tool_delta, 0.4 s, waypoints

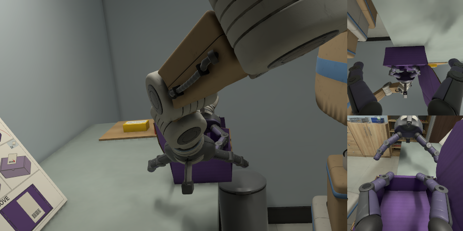R 35 269 722, -13 31 -94, -99 0 14, 50, tips 0 -33 146, 0 33 147. L 19 279 651, 11 66 74, -99 0 15, 126, tips 0 98 130, 0 -97 132. Base. Camera 344, -3 24 97, 99 11 0

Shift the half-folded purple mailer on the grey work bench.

R485499503500497501507t500501499i500506501 L484500547500501500500t500495504i500506503 B500500500
